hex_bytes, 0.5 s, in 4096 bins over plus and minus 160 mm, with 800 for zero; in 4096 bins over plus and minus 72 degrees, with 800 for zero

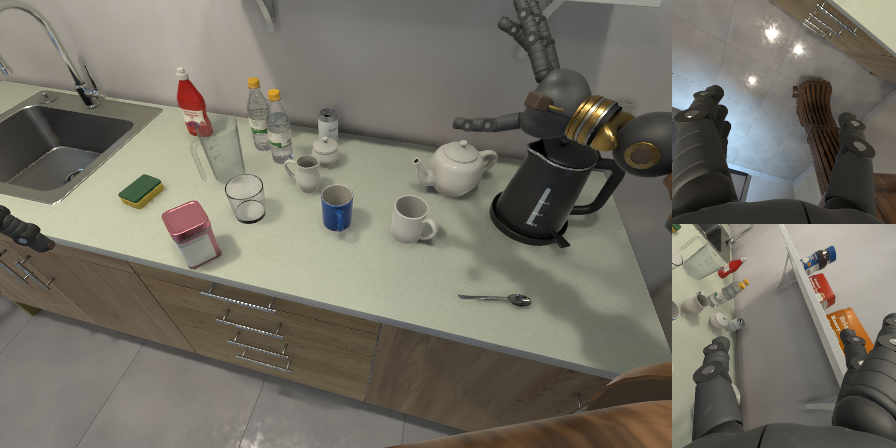R 229 252 526, -63 2 77, 25 -94 23, 126, tips 0 -76 145, 23 103 129, 0 74 147, -23 103 129. L -424 318 246, 0 100 0, 99 0 15, 126, tips 0 76 145, 23 -74 147, 0 -74 147, -23 -74 147. Camera 679, 0 75 67, 100 0 0

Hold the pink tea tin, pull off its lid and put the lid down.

7E44328AE90D77F6BC000800800800800800800800800800800800800800800800800800800000800800800800800800800800800800800800
